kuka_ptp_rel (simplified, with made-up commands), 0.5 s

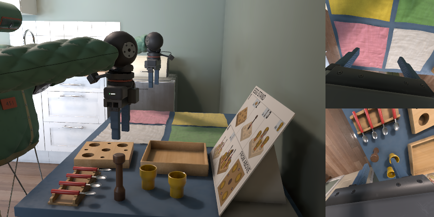R joints 106 59 -91 110 -78 98 -128, 707 -320 184, 0 0 -100, 0 100 0, 62. L joints 128 75 -112 119 105 -98 43, 605 444 200, 0 0 -100, 0 -100 0, 110. Torso joints 462. Base. Camera 975 -1058 419, -20 95 -22, 98 21 2

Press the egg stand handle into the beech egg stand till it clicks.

R: PTP_REL {A1 -2.51, A2 1.60, A3 -0.55, A4 0.94, A5 -2.31, A6 -1.94, A7 -1.00}
